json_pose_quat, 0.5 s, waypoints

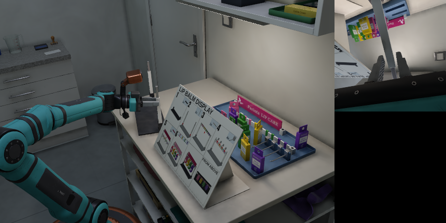R 488 63 160, 90 -41 -17, 42 91 0, 27. Base. Camera -135 -1032 809, 46 74 -49, 82 -56 -8
{"arm": {"position": [0.488, 0.063, 0.160], "rotation": [0.629, 0.164, 0.748, -0.137], "gripper": 0.027}, "base": [0.000, 0.000, 0.000]}

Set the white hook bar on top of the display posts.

{"arm": {"position": [0.465, 0.067, 0.218], "rotation": [0.618, 0.196, 0.752, -0.118]}}
